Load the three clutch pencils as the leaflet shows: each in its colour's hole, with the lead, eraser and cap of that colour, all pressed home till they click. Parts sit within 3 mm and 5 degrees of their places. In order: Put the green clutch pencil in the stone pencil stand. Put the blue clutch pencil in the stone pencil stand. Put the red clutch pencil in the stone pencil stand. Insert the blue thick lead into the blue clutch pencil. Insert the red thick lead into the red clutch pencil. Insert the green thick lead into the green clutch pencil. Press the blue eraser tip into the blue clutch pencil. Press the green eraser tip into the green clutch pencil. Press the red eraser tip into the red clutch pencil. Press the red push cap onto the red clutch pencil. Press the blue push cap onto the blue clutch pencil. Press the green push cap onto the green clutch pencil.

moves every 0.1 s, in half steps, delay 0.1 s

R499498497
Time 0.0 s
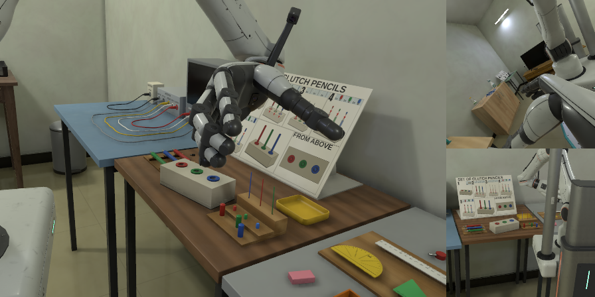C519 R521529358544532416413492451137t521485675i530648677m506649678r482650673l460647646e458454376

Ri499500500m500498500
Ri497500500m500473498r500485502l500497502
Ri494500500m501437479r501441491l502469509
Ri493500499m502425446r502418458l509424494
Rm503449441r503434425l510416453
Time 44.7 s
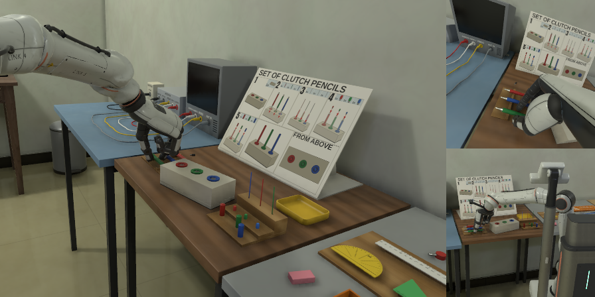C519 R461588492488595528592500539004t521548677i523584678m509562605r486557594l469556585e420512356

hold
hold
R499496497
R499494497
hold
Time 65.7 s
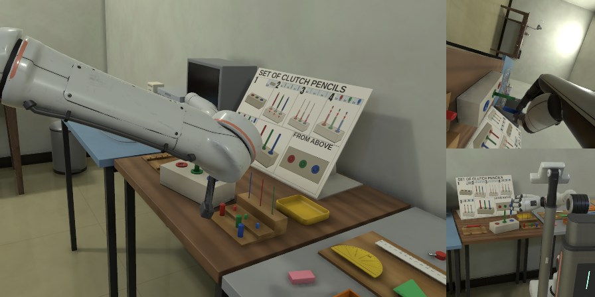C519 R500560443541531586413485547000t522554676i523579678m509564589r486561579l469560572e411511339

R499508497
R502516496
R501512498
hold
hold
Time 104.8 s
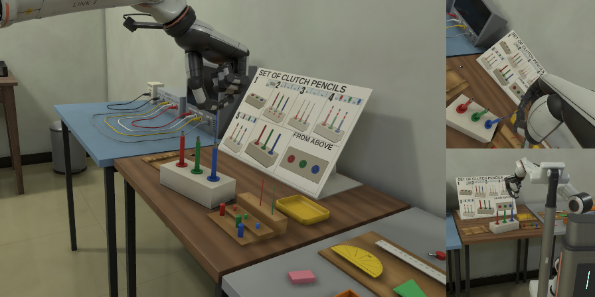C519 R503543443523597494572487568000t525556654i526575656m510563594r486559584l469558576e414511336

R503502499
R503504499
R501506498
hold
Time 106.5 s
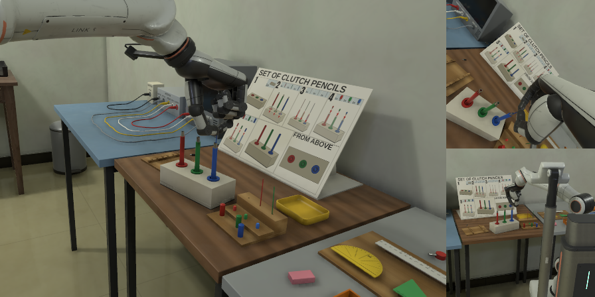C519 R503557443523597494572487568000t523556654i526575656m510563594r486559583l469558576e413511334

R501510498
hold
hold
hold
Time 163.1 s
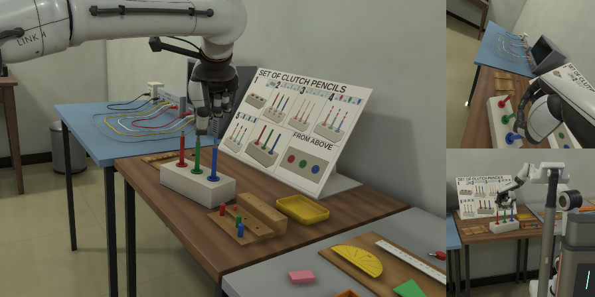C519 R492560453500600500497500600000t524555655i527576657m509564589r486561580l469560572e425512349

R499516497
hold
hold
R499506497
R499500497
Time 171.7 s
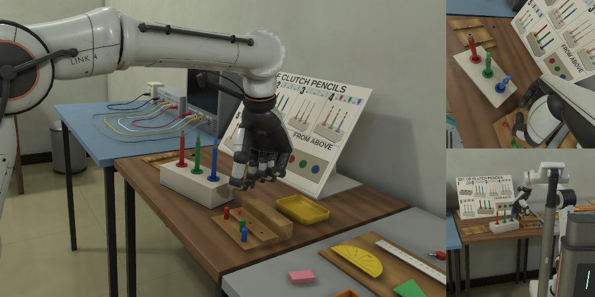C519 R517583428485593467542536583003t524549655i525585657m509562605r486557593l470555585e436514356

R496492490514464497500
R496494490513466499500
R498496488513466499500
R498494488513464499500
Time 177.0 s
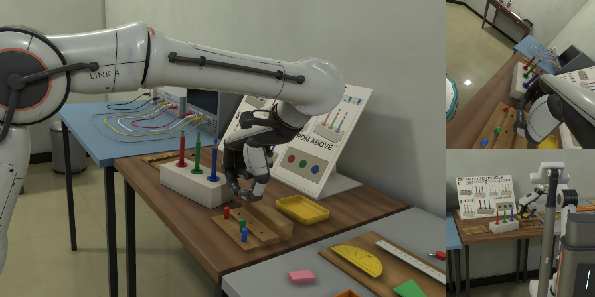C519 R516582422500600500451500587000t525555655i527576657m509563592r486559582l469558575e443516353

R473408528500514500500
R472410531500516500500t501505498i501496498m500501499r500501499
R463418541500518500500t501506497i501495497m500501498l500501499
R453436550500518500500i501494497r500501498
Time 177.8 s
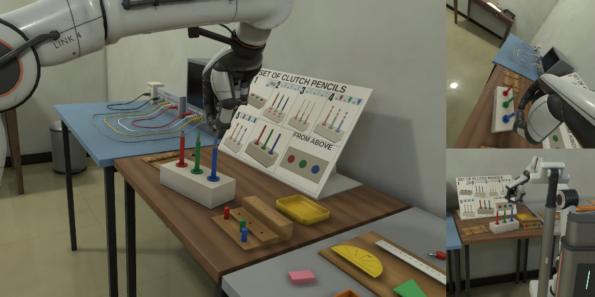C519 R500553442500600499473501596000t525555655i526576657m509564590r486561580l469559573e433513353

R436500571503514499500
R443500563503512499500
R457504547504510500500
R473510528504508500500
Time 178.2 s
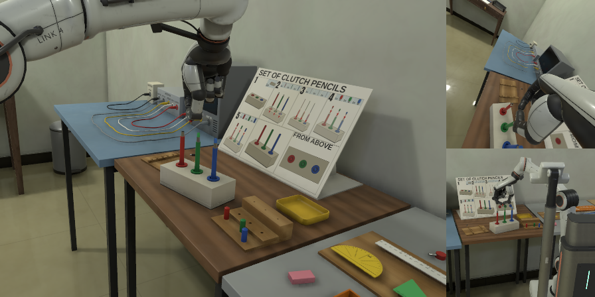C519 R485552459500600498484502599000t525555655i526576657m509564589r486561580l469559572e428513354

R486514514
R494518504
R498514499t500506497i501495497
R501506498t501504498i501497498
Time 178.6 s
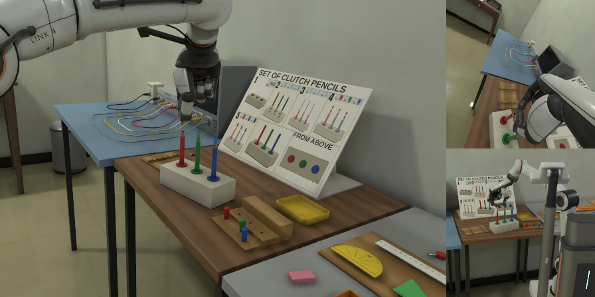C519 R482556462500600499487501599000t525555655i526576657m509564589r486561580l469559572e427512353

Rm500500501l500500501
Rr500500501
Rt500504498m500500502l501499501
hold
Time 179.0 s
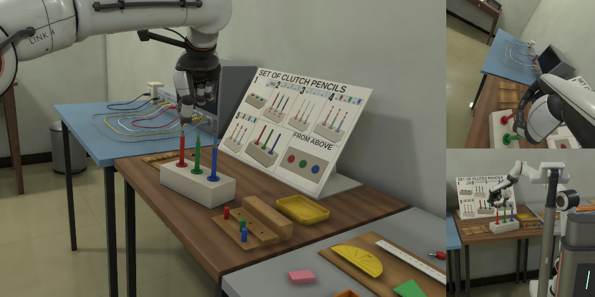C519 R482556462500600500487500599000t525555655i527576657m509564590r486561580l468559573e427512353

hold
hold
R499506497
R500514500
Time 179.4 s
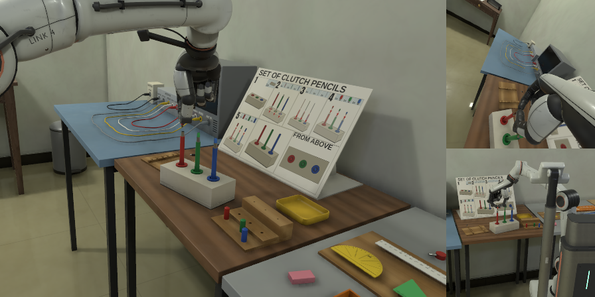C519 R482556462500600500487500599000t525555655i527576657m509564591r486561581l469558573e427512353

R500512500
R500508500
R501506498
R501506498
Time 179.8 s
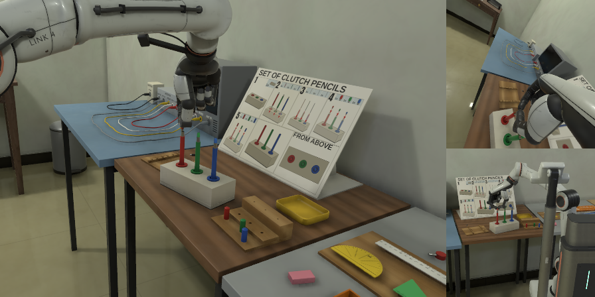C519 R482559463500600500487500599000t525555655i527576657m509564591r486561581l469558573e427512353

Ri500496498
Rt501505498i501495498m500500499
Rt501506497i501494497r499500499l500501499
Rt501507497m500500499
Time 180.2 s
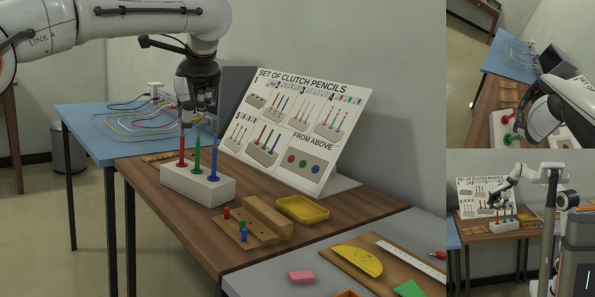C519 R482559463500600500487500599000t524555654i526576657m509564591r486561581l469558573e427512353

Rt501508496i501493496m500500499
R499498497i501492496r500501499
R499492497
R501492498t501507497i501493497m500500499
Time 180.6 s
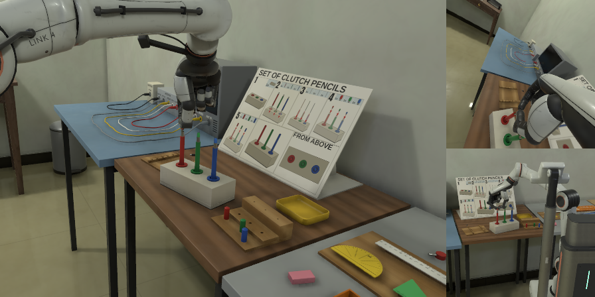C519 R482559463500600500487500599000t524555654i526576657m509564590r485561580l469559573e427512353

Rt501505498i501496498
R501500498t501504498i501497498m500500501
R501502498r500499501l501499501
R501506498
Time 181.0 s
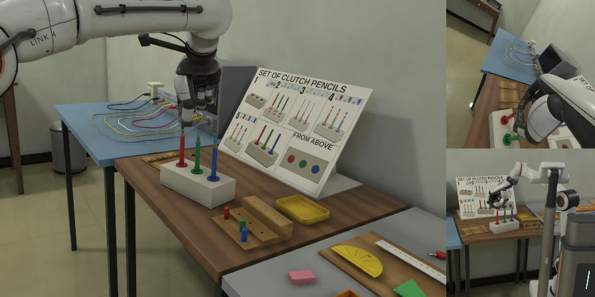C519 R482558463500600500487500599000t525555655i527576657m509564589r486561580l469559572e427512353

R501506498m500500501
hold
hold
R499498497
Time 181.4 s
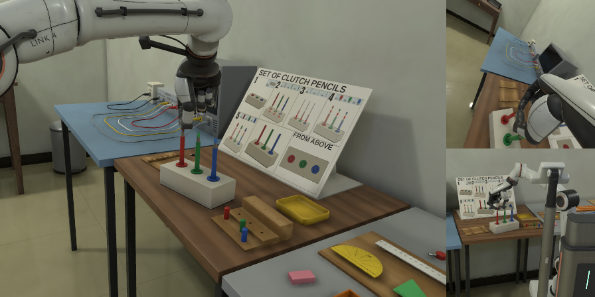C519 R483560463500600500487500599000t525555654i527576657m509564591r486560581l469559573e427512353

hold
hold
R499504497
R499510497
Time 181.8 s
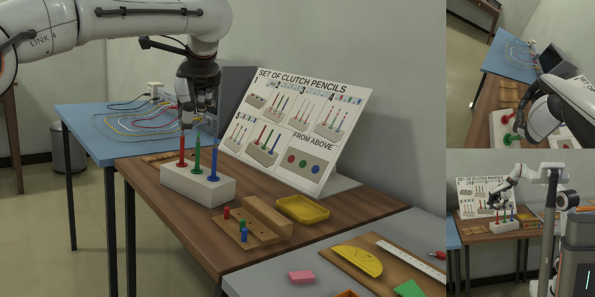C519 R483560463500600500487500599000t525555654i527576657m509564591r486560581l469559573e427512353

R498512499
R498512499
Rt501506498i500496499
Ri500495499m500500499r500501499l500501499
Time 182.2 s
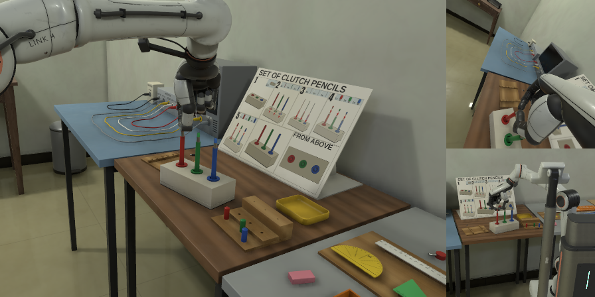C519 R482561463500600500487500599000t524554654i526576656m509564591r486560581l469559573e427512352

R501502498t502507497i501495498
R501496498t502508497i501494498m500500499
Rt502509496i501493497
Rt502508496i501494497m500500499r500500499
Rt502505498i501497499
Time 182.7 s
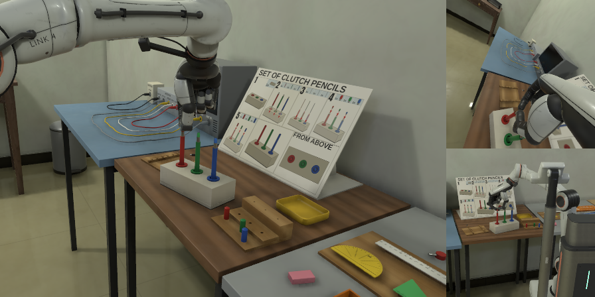C519 R483561463500600500487500599000t524554655i526576657m509564589r486561580l468559572e427512353

Rm500500501
Rt501504498i500498499m500500501r500500501
Rt500501499i500499499r500500501
Rt500499500i500501500m500500499r500500499
Rt500498500r500500499
Rt500498500i500502500
Rt500497500i499503500
Rt500495500i499507500m500499503r500499502l500499502
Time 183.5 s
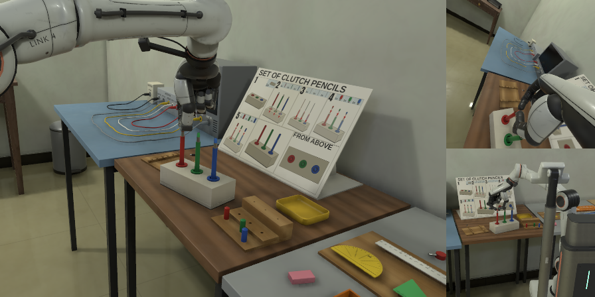C519 R482561463500600500487500599000t524552655i527577656m509564589r486561579l468559572e427512353

Rt500494500i499508500m500499508r500496504
Rt500497500i499506500m500498510r500498508l501497507
Rt500499500m499499510r500499506l501499504
Rm499500507r500500504l501498507
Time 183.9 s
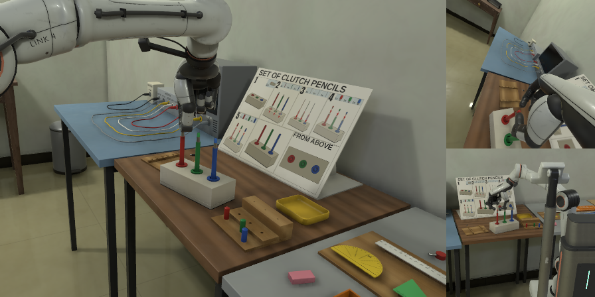C519 R482561463500600500487500599006t524547655i525586657m509562598r486558586l469557578e427512353

Rm500500503r500500503l501499506
R499494497m500501503r500500503l501498504
R502484494r500500503l501500502
R503474493r500500503
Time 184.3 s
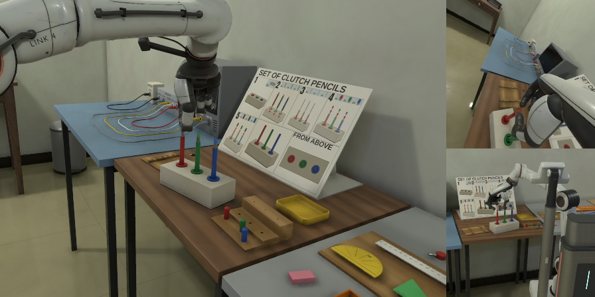C519 R483560463500600500487500599006t524547655i525587657m509562604r486557591l470555584e427512353

R503474493m500500501
R502482494r500500502
R502490496
hold
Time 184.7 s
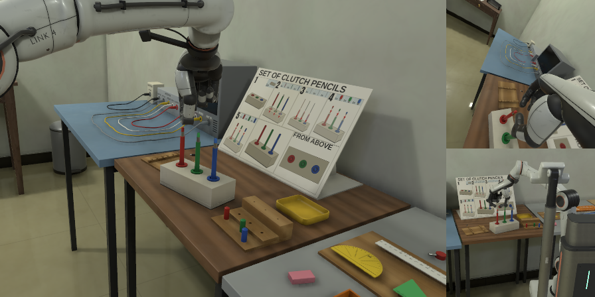C519 R483556462500600500487500599006t524547655i525587657m509562605r486557593l470556584e427512353

R499498497
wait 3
Rt500499502i499502503
Rt500489512i497514514
Rt500470521i496537521
Rt501452518i496550514
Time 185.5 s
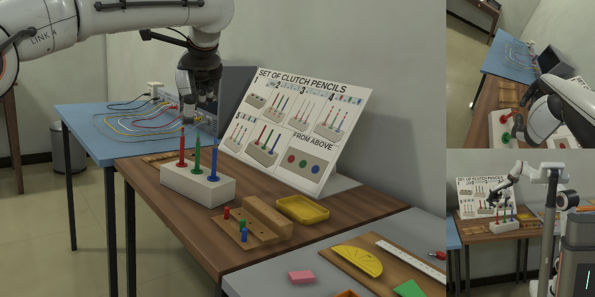C519 R483556462500600500487500599013t524543660i523592664m509562605r486557594l470556584e427512353

Rt500456508i500540503
Rt497470499
Ri502507498
hold
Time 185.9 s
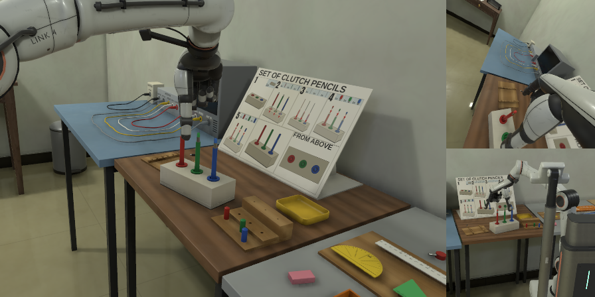C519 R483556462500600500487500599094t523489677i521646677m509562605r486557594l470556584e427512353

hold
Ri500503499
R500496496t500507501i499498500
R506484485502496494500t500513502i499492501
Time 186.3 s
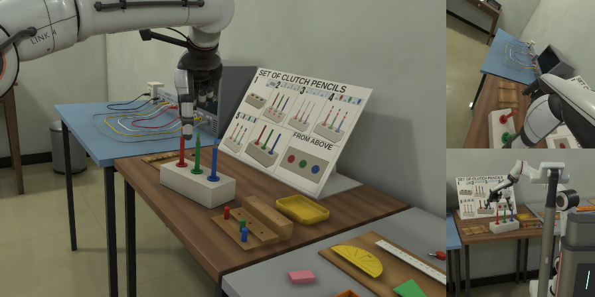C519 R483556462500600500487500599098t521485675i522645677m509562605r486557594l470556584e427512353

R512470470504492491500t500516501i500490500
R520466457505490487500t500512500i500494498
R527474446504488484500t500510500i500497498
R530482439504488484500t500512500i500494499
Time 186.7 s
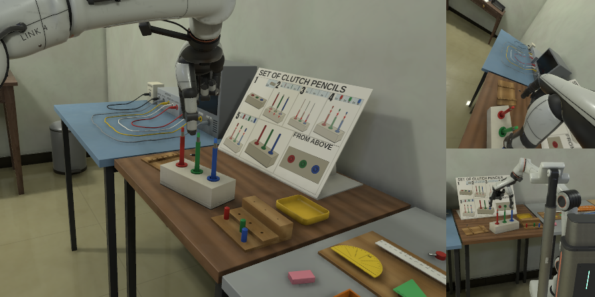C519 R487550455508600503481498598072t521504677i521631678m509562605r486557594l470556584e424512348

R534488434506488485500t500511500i500489500
R536494430506488485500t500510500i500488500
R536498429505488483500t500509500i500488500
R538502431505488483500t500509500i500488500
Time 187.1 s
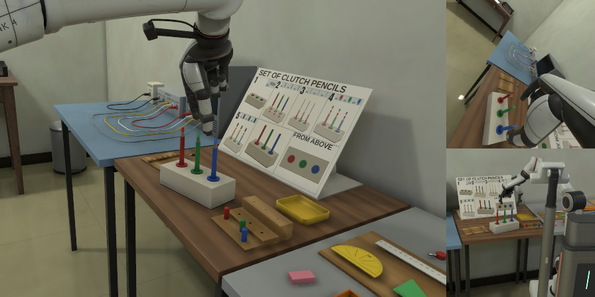C519 R495548441519598510471496596052t521517677i521618678m509562605r486557594l470556584e418511342

R538506431506488485500t500509500i500488500
R534518434506486485500t500509500i500488500
R529530441507486483500t500509500i500488500
R526544448509486484500t500510500i500488500
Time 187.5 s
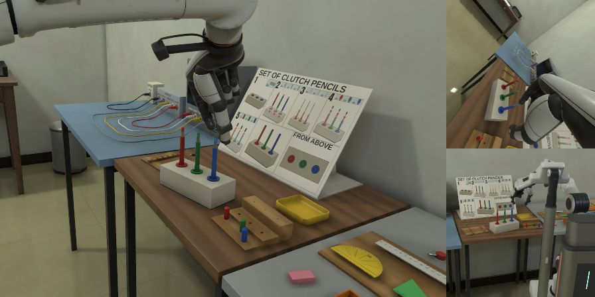C519 R502550429528594517462495592035t521527677i521605678m509562605r486557594l470556584e414511339

R521556455509488484500t500511500i500488500
R516566468509488484500t500511500i500489500
R510572476508488486500t500510500i500494500
R504566484506492492500t500504500i500497500
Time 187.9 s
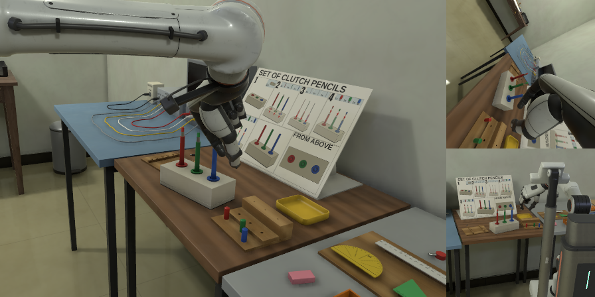C519 R507561420538588528452493588014t521541677i522589678m509562605r486557594l470556584e408511337

R502558490502496494500i500498499
R502542494502498496500t500504499i501494499m500500499r499500499l500500499
R499534497501498498500t500502500i500499500m500500501r499500500l500500501
R499524497t500501500i500502501l500500501
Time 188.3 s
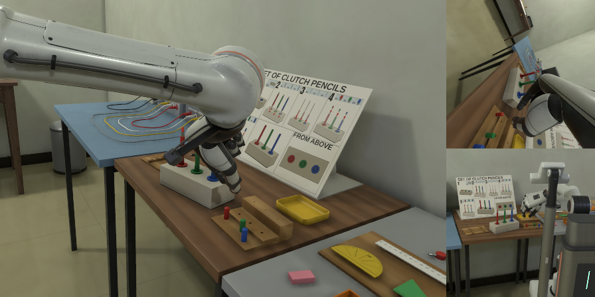C519 R509574418541585533448492585006t521546677i522584678m509562605r486557593l470556584e407512337

R498518499m500500501
R501514498i500501500
R501514498
R501510498
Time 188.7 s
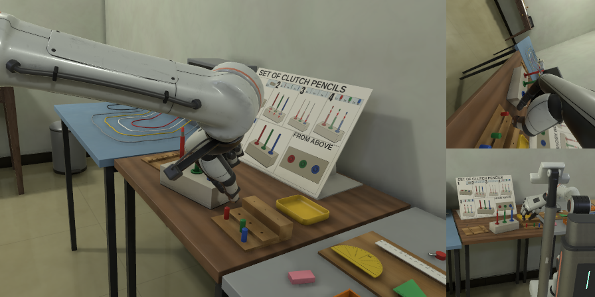C519 R509578418541585533448493585006t521547677i522586678m509562606r486557594l470556585e407512337

R498502499
R498498499
hold
hold
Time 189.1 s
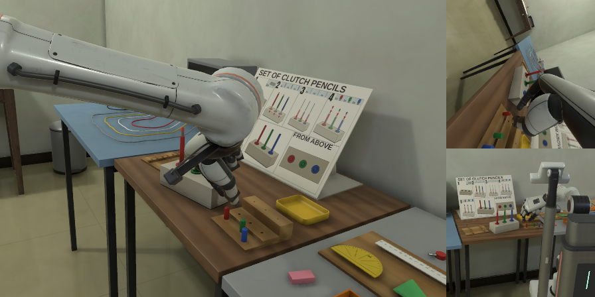C519 R508580418541585533448493585005t521547677i522585678m509562606r486557594l470556585e407512337

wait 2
R501510498
R501522498
R501526498
R501522498
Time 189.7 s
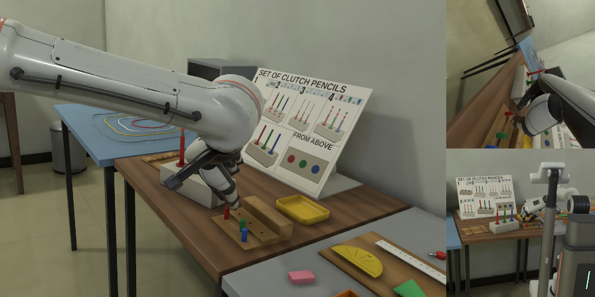C519 R509583418541585533448493585005t521547677i522585678m509562606r485557594l470556585e408511337

R499520497
R499518497
R498510499
R500504500
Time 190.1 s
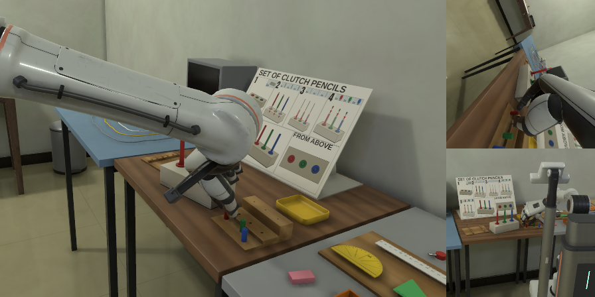C519 R509587418541585533448493585005t521547677i522585678m509562606r486557594l470556585e408511338

hold
hold
Rt500503500i500498500
Rt500505500i500495500
Rt500505500
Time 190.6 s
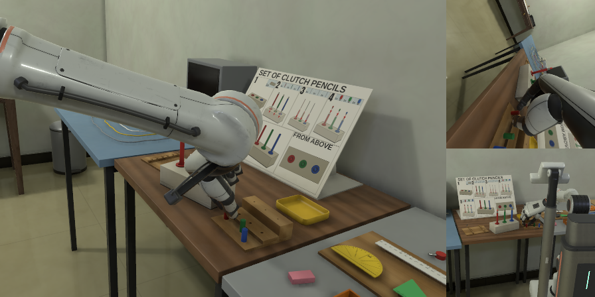C519 R509588418541585533448493585002t522550677i523583678m509562606r485557594l470556585e408511338

Rt500505500i501495500
Rt500501500i500499500
Rt500508497i501492497m500500497r500500498l501500498
Rt501515494i502485494m500499495r500500496l501500496
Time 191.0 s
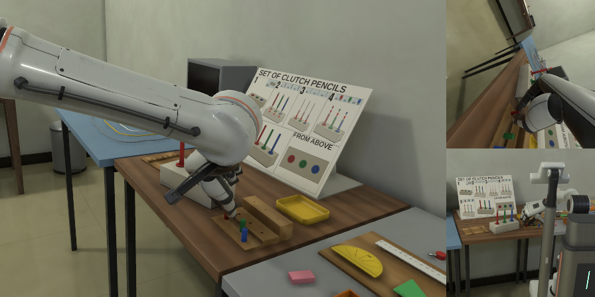C519 R509587418541585533448493585000t521552677i523581679m509562606r486557594l470556585e408511338

Rt502520493i503481493r500500496
Rm500500495r500500496l501501496
Rm500500495r500500496l501501496
Rt502518494m500500496r500501496
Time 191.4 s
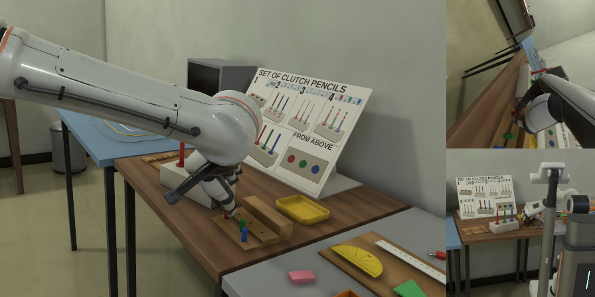C519 R509588418541585533448493585000t521553676i523579678m509562599r486557588l470556580e408511338

Rm500500496r500501496l500501497
Rm500500496r500501496l500501497
R499494497m500500496r500501496l500501497
R498476499m500500496r500501497l500501497
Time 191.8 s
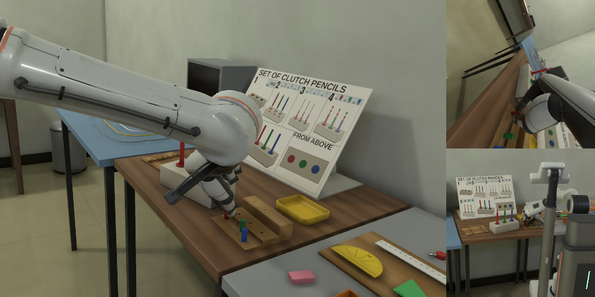C519 R509587418541585533448493585000t521553676i523579678m509562594r486558583l469558575e408511338

R499454502
R495438507t503518494m500501497r499502498l500501498
R491430511
R487418521
